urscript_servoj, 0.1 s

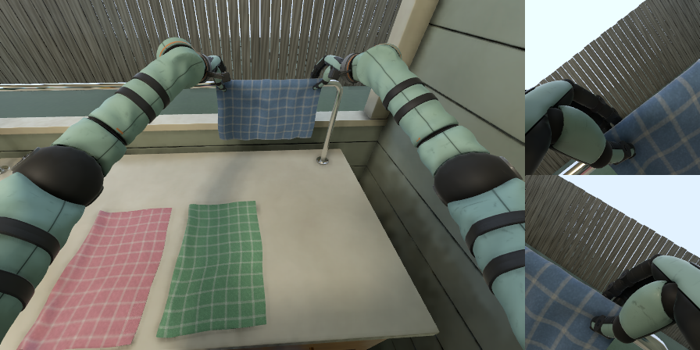R joints 82 39 -32 49 77 -48 25, 787 -194 1144, 44 37 -81, 86 6 50, 17, tips 13 26 105, 18 56 106, 3 56 106. L joints 90 27 -43 47 55 -51 50, 788 73 1143, 47 -24 -85, -87 6 -50, 16, tips 13 -25 105, 18 -55 106, 3 -52 107. Torso joints 243. Base. Head -3 36. Camera 150 -5 1373, 73 -4 -68, -5 -100 1
servoj([1.4349, 0.6804, -0.5567, 0.8498, 1.3410, -0.8420, 0.4431]) # right
rq_move(200) # right
set_thumb([0.013, 0.026, 0.105]) # right
set_index([0.018, 0.056, 0.106]) # right
set_middle([0.003, 0.056, 0.106]) # right
servoj([1.5774, 0.4771, -0.7459, 0.8188, 0.9629, -0.8905, 0.8740]) # left
rq_move(204) # left
set_thumb([0.013, -0.025, 0.105]) # left
set_index([0.018, -0.055, 0.106]) # left
set_middle([0.003, -0.052, 0.107]) # left
set_torso([0.243])
set_base([0.000, 0.000, 0.0000])
set_head([-0.0509, 0.6200])

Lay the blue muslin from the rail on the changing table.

servoj([1.4309, 0.6901, -0.5556, 0.8679, 1.3404, -0.8499, 0.4552]) # right
rq_move(247) # right
set_thumb([0.014, 0.039, 0.101]) # right
set_index([0.017, 0.046, 0.104]) # right
set_middle([0.004, 0.051, 0.104]) # right
servoj([1.5723, 0.4883, -0.7438, 0.8479, 0.9607, -0.9097, 0.8920]) # left
rq_move(251) # left
set_thumb([0.014, -0.039, 0.101]) # left
set_index([0.017, -0.043, 0.103]) # left
set_middle([0.003, -0.045, 0.104]) # left
set_base([0.000, 0.000, 0.0002])
